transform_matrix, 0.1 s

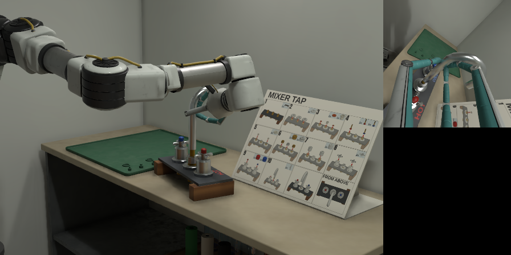R 295 -594 223, 65 70 -32, 76 -63 17, 15, tips 0 -25 199, 0 5 198, -11 3 197. Base. Camera -1253 -1153 571, 91 34 -24, 35 -94 1
matrix: 0.083 0.759 0.645 0.295 0.347 -0.629 0.696 -0.594 0.934 0.166 -0.316 0.223; gripper: 0.015; thumb: 0.000 -0.025 0.199; index: 0.000 0.005 0.198; middle: -0.011 0.003 0.197
base: 0.000 0.000 0.000

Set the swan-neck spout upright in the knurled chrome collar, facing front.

matrix: 0.082 0.759 0.645 0.295 0.348 -0.629 0.695 -0.593 0.934 0.168 -0.316 0.215; gripper: 0.000; thumb: 0.000 -0.002 0.192; index: -0.001 -0.013 0.193; middle: -0.006 -0.006 0.194
